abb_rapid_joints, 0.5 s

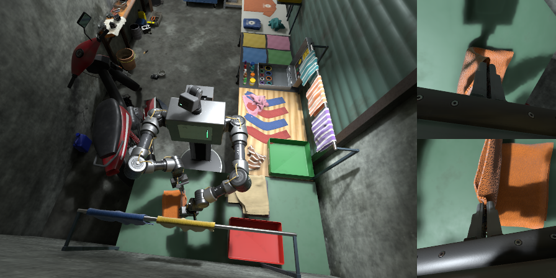R joints 104 6 -118 131 -67 -35 6, 452 -60 925, 47 17 -87, 43 -90 5, 4. L joints 99 7 -117 84 -39 2 3, 612 -27 925, 24 -40 -88, 16 -88 44, 3. Torso joints 733. Base. Camera 769 123 2278, -48 -3 -88, -9 100 2
T_ROB_R: MoveAbsJ [104.2,6.0,-117.5,130.7,-66.7,-34.7,5.7], vmax, fine, tool0;
T_ROB_R: g_MoveTo 4.0;
T_ROB_L: MoveAbsJ [99.3,7.4,-116.7,84.4,-39.2,1.9,2.8], vmax, fine, tool0;
T_ROB_L: g_MoveTo 2.7;
Set_torso [733.2];
Set_base [0.0,0.0,0.0];

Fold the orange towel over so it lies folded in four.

T_ROB_R: MoveAbsJ [101.4,19.5,-116.6,131.8,-61.1,-35.0,1.7], vmax, fine, tool0;
T_ROB_R: g_MoveTo 1.2;
T_ROB_L: MoveAbsJ [98.0,-0.6,-116.4,75.0,-40.9,4.5,2.4], vmax, fine, tool0;
T_ROB_L: g_MoveTo 0.0;
